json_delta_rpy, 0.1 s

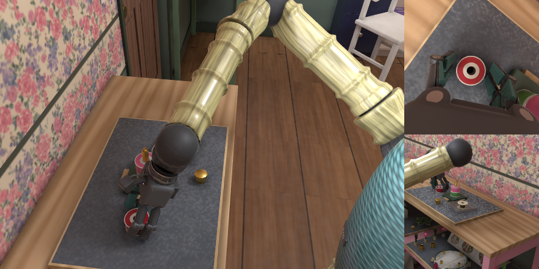R 663 133 49, 36 23 -90, 52 -86 -1, 74. Camera 380 549 730, 23 -72 -66, -95 -32 2

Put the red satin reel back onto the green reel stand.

{"arm": {"position": {"x": -0.1, "y": 0.1, "z": 0.6}, "grip": 0.47}}
